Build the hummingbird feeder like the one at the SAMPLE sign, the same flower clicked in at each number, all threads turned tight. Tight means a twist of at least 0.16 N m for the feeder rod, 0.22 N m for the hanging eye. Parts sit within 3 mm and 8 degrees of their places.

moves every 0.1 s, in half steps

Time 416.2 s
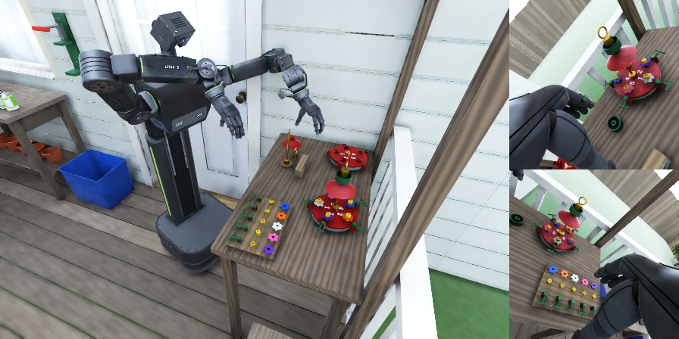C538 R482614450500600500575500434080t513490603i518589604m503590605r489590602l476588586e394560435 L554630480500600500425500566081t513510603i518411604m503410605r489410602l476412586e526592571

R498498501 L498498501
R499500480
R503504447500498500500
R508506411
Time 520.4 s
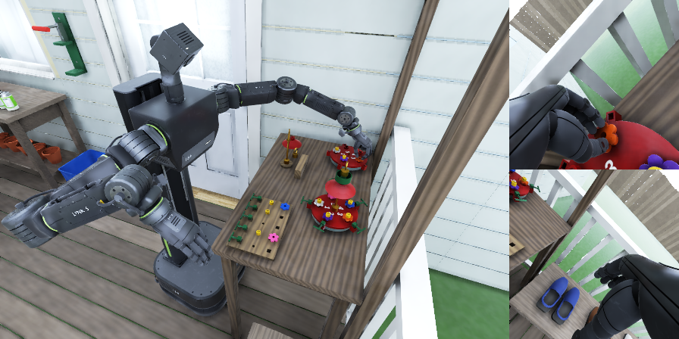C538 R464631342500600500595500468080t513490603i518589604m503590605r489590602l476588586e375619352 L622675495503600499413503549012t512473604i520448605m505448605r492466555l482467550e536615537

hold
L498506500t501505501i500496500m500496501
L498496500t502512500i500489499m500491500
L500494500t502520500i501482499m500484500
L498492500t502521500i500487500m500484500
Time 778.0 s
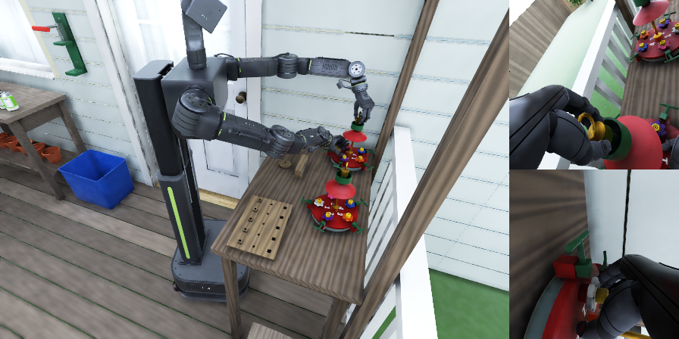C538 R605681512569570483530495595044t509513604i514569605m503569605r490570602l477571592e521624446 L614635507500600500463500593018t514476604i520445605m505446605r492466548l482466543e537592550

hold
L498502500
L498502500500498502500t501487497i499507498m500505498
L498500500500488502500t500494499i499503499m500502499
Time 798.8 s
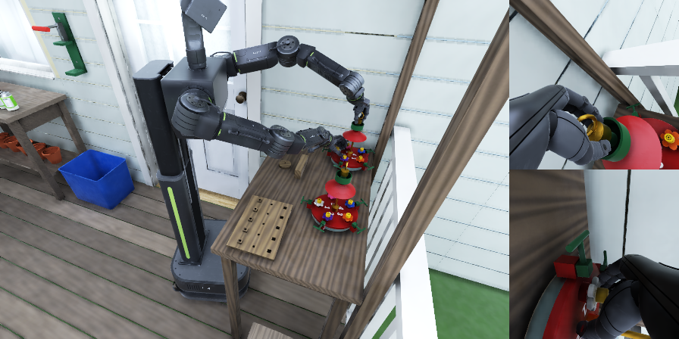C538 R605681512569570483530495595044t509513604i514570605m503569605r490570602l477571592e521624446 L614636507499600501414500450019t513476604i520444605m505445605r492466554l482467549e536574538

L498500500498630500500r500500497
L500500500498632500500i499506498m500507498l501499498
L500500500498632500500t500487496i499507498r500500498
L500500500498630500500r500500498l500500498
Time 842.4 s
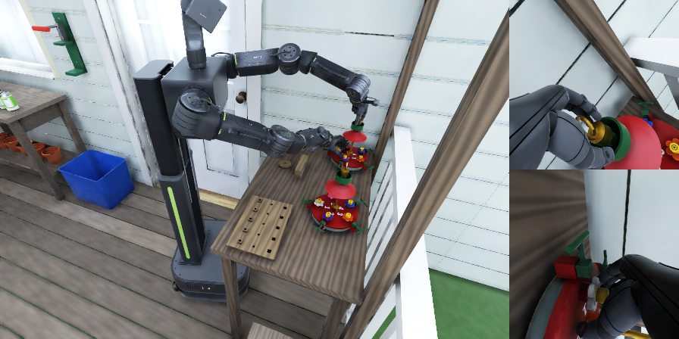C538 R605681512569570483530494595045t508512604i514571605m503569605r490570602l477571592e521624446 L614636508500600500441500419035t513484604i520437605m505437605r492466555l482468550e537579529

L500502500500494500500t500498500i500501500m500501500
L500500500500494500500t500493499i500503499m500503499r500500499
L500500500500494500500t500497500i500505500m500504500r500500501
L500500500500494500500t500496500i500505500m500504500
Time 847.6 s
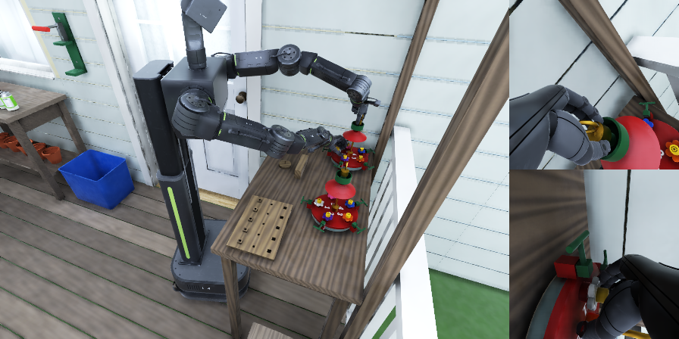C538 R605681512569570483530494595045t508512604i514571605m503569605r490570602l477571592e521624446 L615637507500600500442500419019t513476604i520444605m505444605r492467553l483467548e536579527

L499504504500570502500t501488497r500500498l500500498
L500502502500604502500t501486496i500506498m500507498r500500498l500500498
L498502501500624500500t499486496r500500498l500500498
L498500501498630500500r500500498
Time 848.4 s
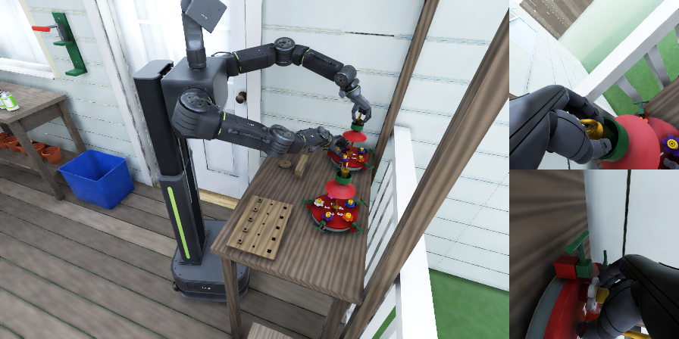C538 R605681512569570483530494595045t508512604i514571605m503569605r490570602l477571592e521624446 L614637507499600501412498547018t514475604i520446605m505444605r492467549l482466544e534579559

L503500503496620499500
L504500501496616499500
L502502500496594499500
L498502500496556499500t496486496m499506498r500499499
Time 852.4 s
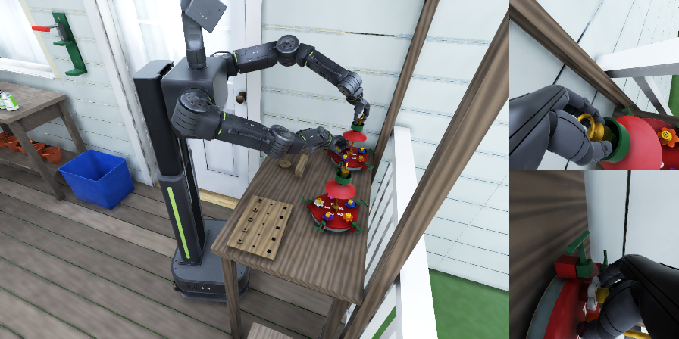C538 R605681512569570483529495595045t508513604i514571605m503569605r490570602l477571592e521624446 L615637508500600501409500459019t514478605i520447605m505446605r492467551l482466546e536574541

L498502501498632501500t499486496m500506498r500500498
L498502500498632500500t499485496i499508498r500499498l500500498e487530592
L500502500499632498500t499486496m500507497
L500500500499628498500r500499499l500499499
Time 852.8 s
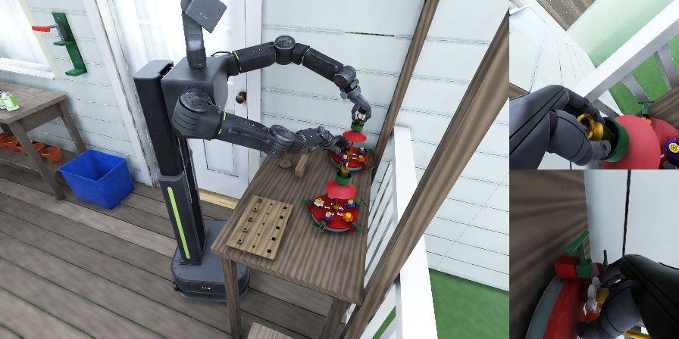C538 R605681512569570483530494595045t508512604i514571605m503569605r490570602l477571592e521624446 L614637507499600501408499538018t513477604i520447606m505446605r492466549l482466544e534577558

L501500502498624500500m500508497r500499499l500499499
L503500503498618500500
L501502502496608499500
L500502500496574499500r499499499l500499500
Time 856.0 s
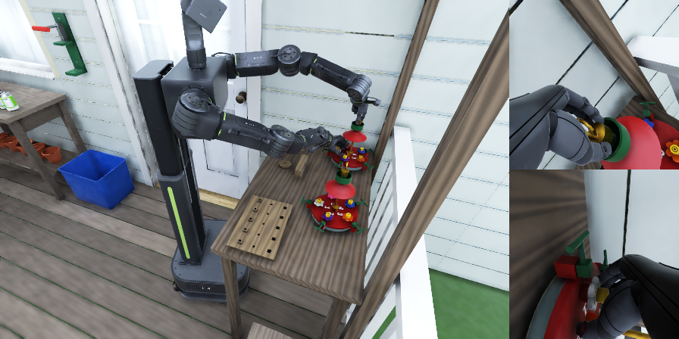C538 R605681512569570483529494595045t508512604i514571605m503569605r490570602l477571592e521624446 L615636508500600500444500417022t512479605i520444606m506444606r491466556l482467550e537580528

L500502500500494500500t501491498i499503499m499503498r500500497l501500498
L498502500500498500500t501493498i499502499m500502498e500498485
L498502501500512500500t501493498i499503499m500503499l501500498
L500502502500534500500t501492498i500504499r500500498l500500498
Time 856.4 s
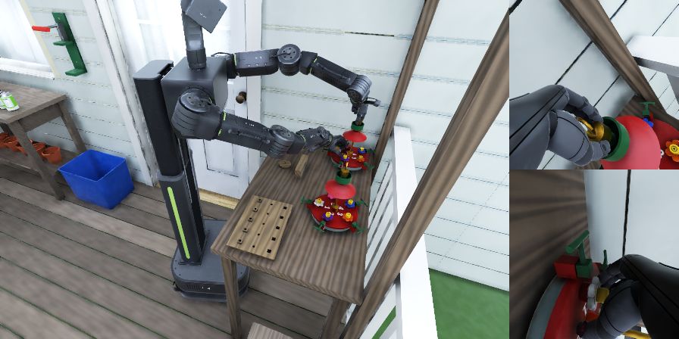C538 R605681512569570483529494595045t508513604i514571605m503569605r490570602l477571592e521624446 L615637508500600500442500419020t513476604i519444605m505444605r491466553l482467548e536579527

L500504502500570500500t501492498i500505499m500504499r500500498
L500502502500604500500t500491498r500500498l500500498e496470613
L500502502500624502500t500489497i499505499m500504499r500500498
L500502500498630501500t500487496i499506498m500505498r500500498l501499498
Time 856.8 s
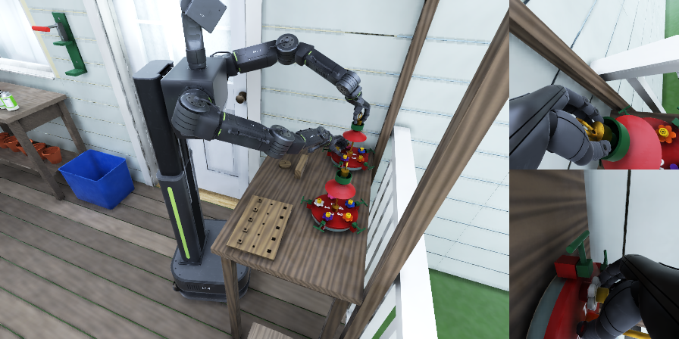C538 R605681512569570483529495595045t508513604i514571605m503569605r490570602l477571592e521624446 L615637508499600501405499468019t513476604i520444605m505445605r492466550l482467546e536573544

L500502500498632500500r500499498
L500502500498632500500t500486496i499508498m500506498r500499498l500499498
L500500500498630500500
L502500500498626500500
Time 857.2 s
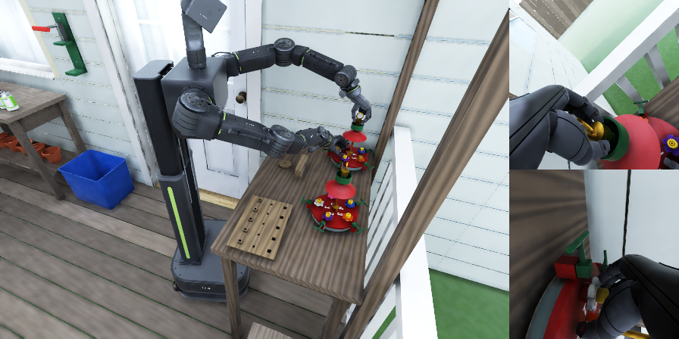C538 R605681512569570483530495595045t508512604i514571605m503569605r490570602l477571592e521624446 L614637508499600501412498547019t513476604i520445605m505445605r492465548l482466544e534580559

L502500500496620499500
L502500500496616499500r500499499l500499499
L500502500496592499500
L499502498496554499500
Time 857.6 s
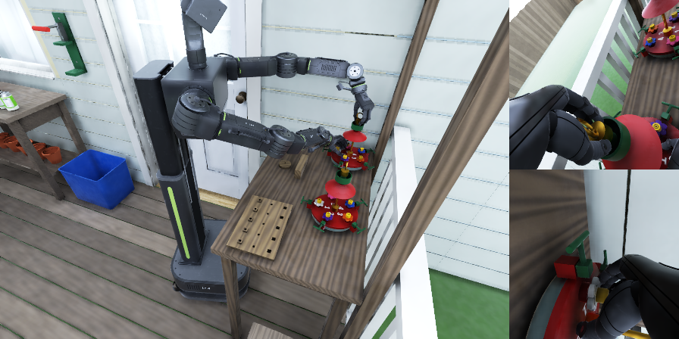C538 R605681512569570483529494595045t508512604i514571605m503569605r490570602l477571592e521624446 L615637508500600500458500591019t514476604i520445605m506446605r492465547l482465543e536591552

L496502499498522500500
hold
hold
hold
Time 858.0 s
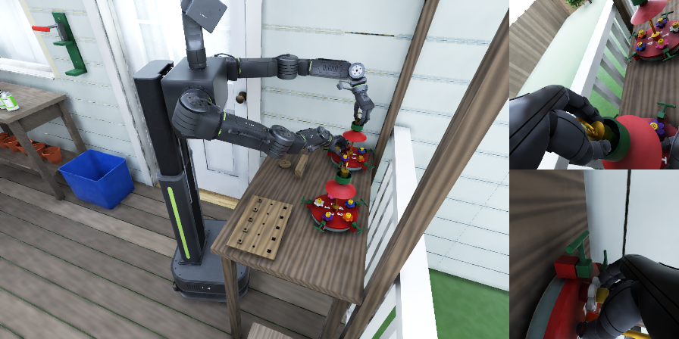C538 R605681512569570483530495595045t508512604i514571605m503569605r490570602l477571592e521624446 L615637508500600500463500593019t513476604i520445605m505445605r492464547l482465543e537592549

Re496502507 L500500500500484500500t499493498i500504499m500503499e497490518
L500498500500464500500t501500500i500500501m500501500
L500498500500428500500t500501500i500499500m500499500
L498498500500400500500t500501500i499498500m500498500
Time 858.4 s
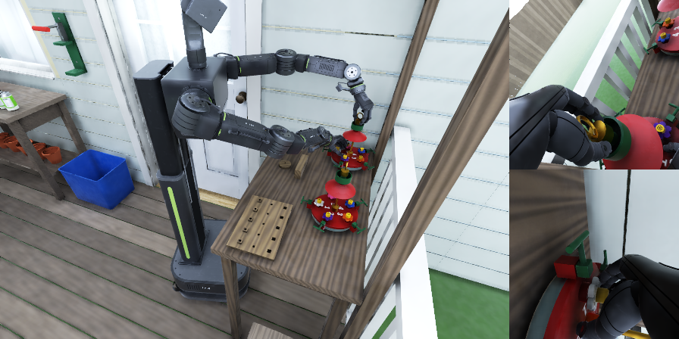C538 R605681512569570483530495595045t508512604i514571605m503569605r490570602l477571592e521625446 L615637508500600501438499578021t513478604i520443606m506445605r492464547l482465543e536589556

L497500497498382500500t500502500i500498499m500497500
L495500495498376500500t501502500i500497500m500497500e490416491
L497500495498374500500t500506500i500493500m500494500r500500502l500501503
L500498498498372500500i500495500r500501503l500501502
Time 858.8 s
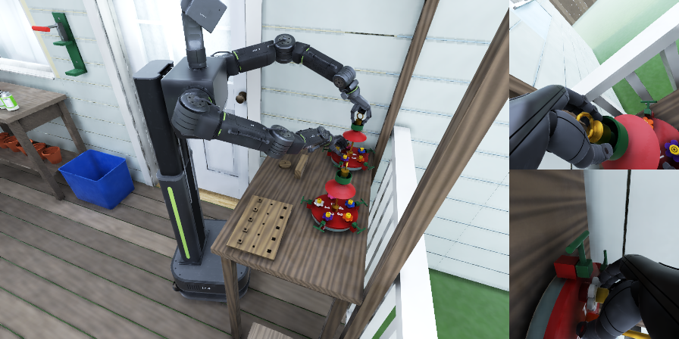C538 R605681512569570483530494595045t508512604i514571605m503569605r490570602l477571592e521625446 L614637508499600500401499513031t513482604i520438606m506439605r492465548l482465544e534576558

L502496499500372498500m500496500r500502504l501502504
L502496499502372499500r500501505l500501502
L502498499502372499500l501502503
L500500498502378500500r500499503
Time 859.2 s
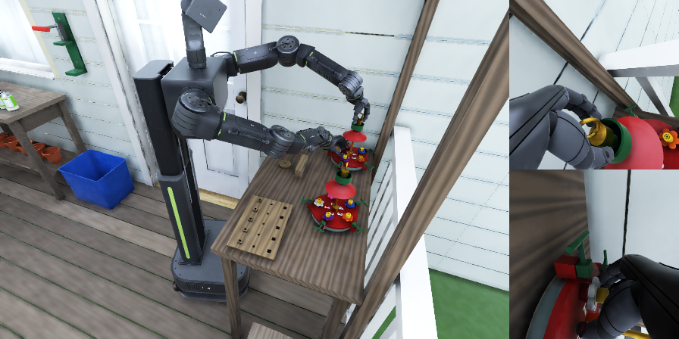C538 R605681512569570483530494595045t508512604i514571605m503569605r490570602l477571592e521625446 L615636508500600499421500439035t513484604i520437605m506437605r492466554l482467548e536574541

L497500497502416500500r500500502l501501502
L495502497502458500500l500500501
L494502499
Ll500499501
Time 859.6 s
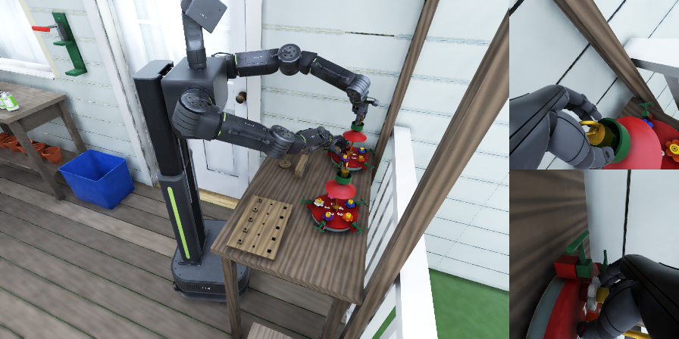C538 R605681512569570483530495595045t508512604i514571605m503569605r490570602l477571592e521625446 L615636508501600500441500420036t513485604i520437605m506437605r492466555l482468549e537579530

L498500500
hold
hold
L498500500500498502500t500498500i500503500m500502500
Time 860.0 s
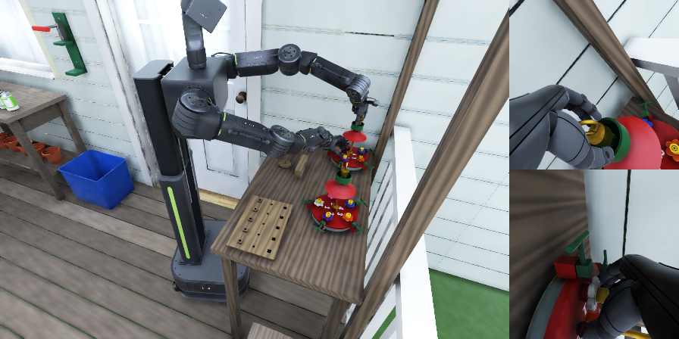C538 R605681512569570483530494595045t508512604i514571605m503569605r490570602l477571592e521625446 L615636508500600500441500420035t513485604i520437605m506437605r492466555l482467550e537579529

L498500500500496502500t500492500i500508500m500508500
L500502500500494500500t500498500i500501500m500501500
L500502500500494500500t500493499i499503499m500503499r500500499l500500499
L500500500500494500500t500498500i500505500m500504500r500500501l500500501
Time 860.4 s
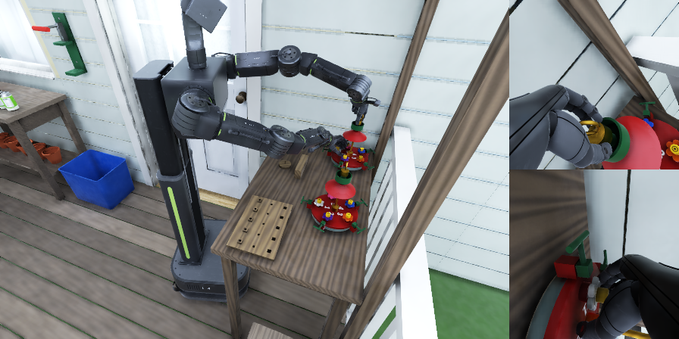C538 R605681512569570483530494595045t508512604i514571605m503569605r490570602l477571592e521625446 L615636508500600500443500418025t513478604i520442605m506441605r492466555l482467549e537580528

L498500500500494500500t500497500i500504500m500504500l500500501e499500481
L498500500500494500500t500503500i500504500m500504500r500500501
L498500500500498500500t500498500i500501500m500501500r500500499
L498502500500512500500t500492498i499503499m500503499r500500498l500500498
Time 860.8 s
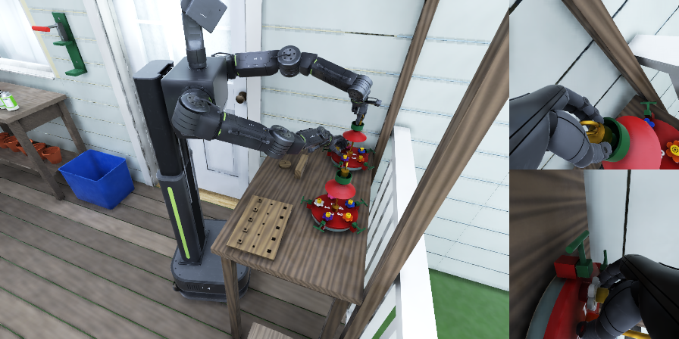C538 R605681512569570483530494595045t508512604i514571605m503569605r490570602l477571592e521625446 L615636508500600500445500416021t513478604i520445605m506444605r492466555l482467550e536580526

L500502500500534500500r500500497
L500504502500570500500t500495499l501500498
L500502502500602500500t500494499i500503499r500500498l501500498
L498500501498624500500t499493498i500503499m499504498r500500498
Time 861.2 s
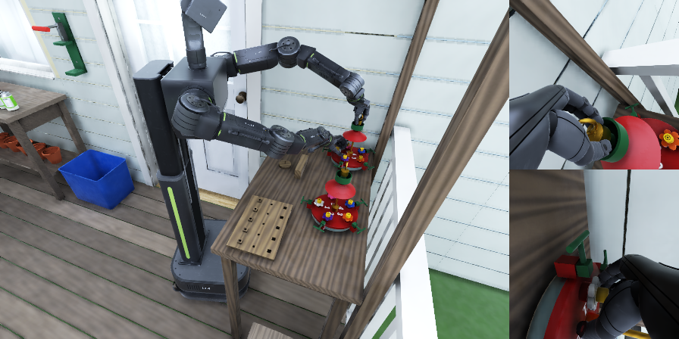C538 R605681512569570483530494595045t508513604i514571605m503569605r490570602l477571592e521625446 L615637507500600501414500450019t514476604i520446605m506444605r492466552l483467548e536575538

L498500501498632501500t499491498i500504499r500500498l500500498
L500500502498632501500t499490497m500505498r500500498l500500498
L500500502498632500500t498489497i499505499r500500498
L501500502497630497500r500500498l500500498
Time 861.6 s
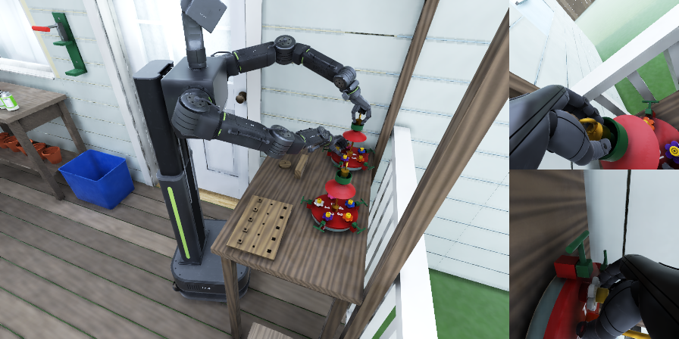C538 R605681512569570483530495595045t508512604i514571605m503569605r490570602l477571592e521625446 L614637507498600501404498529018t514475604i520446605m505444604r492466550l482467546e534577557

L501500502497626497500t498488497i499507498m500507498r500500498
L503500503498620500500l500499498
L503500503498616500500
L502500500496592499500i499506499r499499499
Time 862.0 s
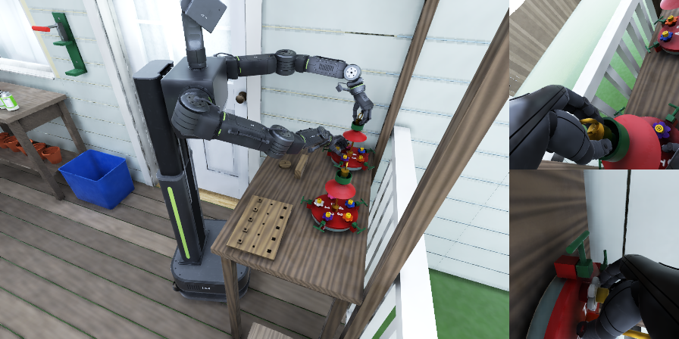C538 R605681512569570483530494595045t508512604i514571605m503569605r490570602l477571592e521625446 L615637508499600502449498586018t515476604i520446605m505445605r492466548l482466543e536590556

L500502500494554499500
hold
L500500500500506500500t496487496m500505498r500499499l500499499
hold
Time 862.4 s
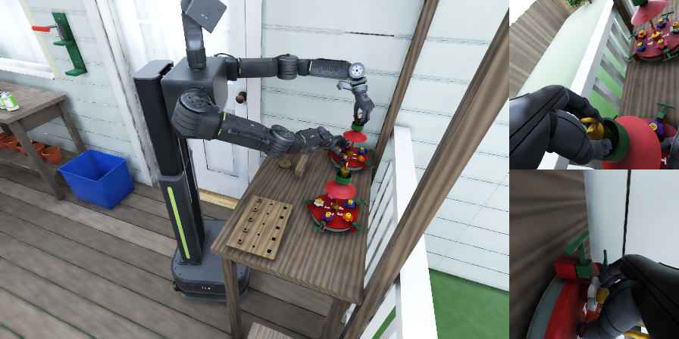C538 R605681512569570483530494595045t508512604i514571605m503569605r490570602l477571592e521625446 L615637508500600500463500593018t515476604i520446605m506445605r491465547l482465543e537592548

hold
hold
L500498500500484500500t498493498i500503499m500503499
Re499500506 L500496500500464500500t501500500i500499500m500501500e491482549
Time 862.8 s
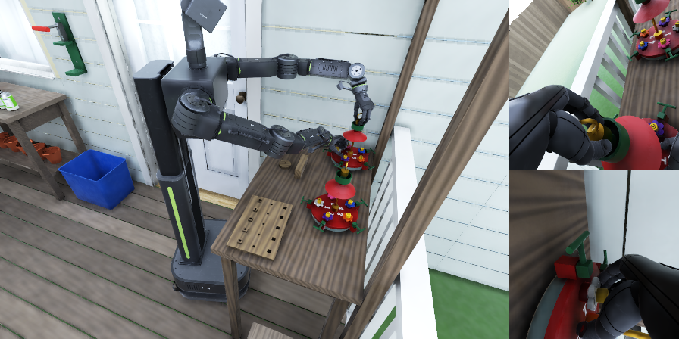C538 R605681512569570483530494595045t508512604i514571605m503569605r490570602l477571592e521625446 L615637508500600500458500591019t514477604i520446605m506445605r492465547l482465542e537592549

L500496502500432500500t500501500m500499500
L500498502500408500500t500501500i500498500m500498500
L496498499498392500500t500501500i500498500m500497500
L497500497498388500500t500502500i499498500m500497500e492426500
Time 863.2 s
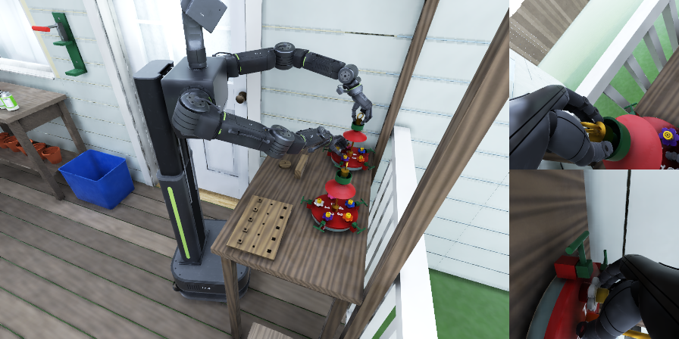C538 R605681512569570483530494595045t508512604i514571605m503569605r490570602l477571592e521624446 L615636508500600501416499554024t514479605i520443606m506442605r492465547l482465542e534584560

L497500497498388500500t499506500i499492500m500494500r500500501l500502502
L500500498498388500500i500493500r500501505l500502505
L502498499499386498500t499504500l500501503
L502498499500384498500t499502500
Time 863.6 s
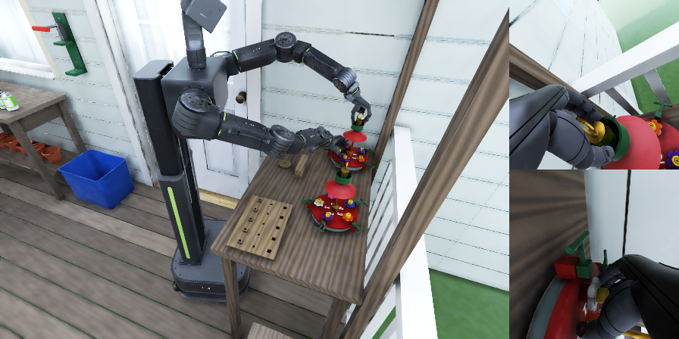C538 R605681512569570483530494595045t508512604i514571605m503569605r490570602l477571592e521624446 L615636508500600499401499488035t513484605i520436606m506437605r492466551l482467546e534573553

L500498498502384500500r500500502l500500503
L499498498502392500500
L497500497502424500500r500500502
Ll501500501
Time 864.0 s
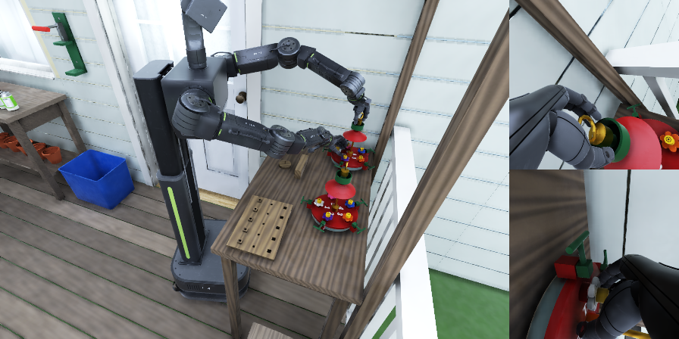C538 R605681512569570483529494595045t508512604i514571605m503569605r490570602l477571592e521624446 L615636508500600499424500435036t513485605i520436606m506437605r492466554l481467549e536575538

Lr500500502l501500501
hold
hold
L500500500500502500500t500497500i500503500m500503500
L500500500500504500500t500495500i500506500m500505500
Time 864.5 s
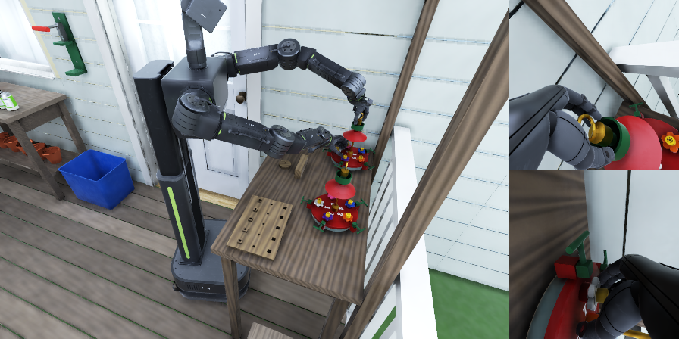C538 R605681512569570483529494595045t508512604i514571605m503569605r490570602l477571592e521624446 L615636508500600500425500434035t513484605i520437606m506438605r492466555l482467550e536576537

Lt500495500
L500500500500500500500t500495500i500506500m500505500
Lt500496500i500506500m500505500
L500500500500498500500t500496500i500506500m500505500
